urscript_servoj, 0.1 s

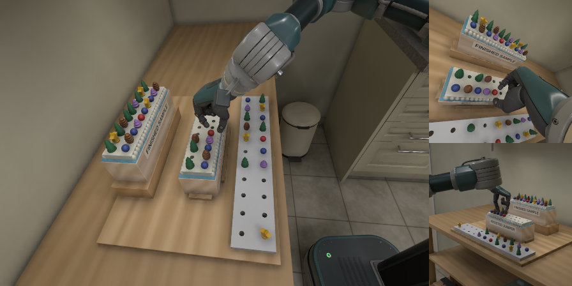R joints 109 53 -108 107 -118 81 -92, 585 -235 148, 1 -1 -100, 85 -52 1, 13, tips 15 28 124, 15 66 125, 7 45 64, -10 41 57, -22 41 51. Torso joints 666. Camera 549 145 518, 7 -66 -75, -100 1 -10
servoj([1.9065, 0.9269, -1.8877, 1.8648, -2.0553, 1.4181, -1.6104])
rq_move(221)
set_thumb([0.015, 0.028, 0.124])
set_index([0.015, 0.066, 0.125])
set_middle([0.007, 0.045, 0.064])
set_ring([-0.010, 0.041, 0.057])
set_little([-0.022, 0.041, 0.051])
set_torso([0.666])

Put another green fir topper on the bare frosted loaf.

servoj([1.9066, 0.9552, -1.8849, 2.0001, -2.0731, 1.4637, -1.5309])
rq_move(217)
set_thumb([0.015, 0.027, 0.124])
set_index([0.015, 0.067, 0.125])
set_middle([0.006, 0.045, 0.070])
set_ring([-0.010, 0.040, 0.064])
set_little([-0.021, 0.039, 0.056])
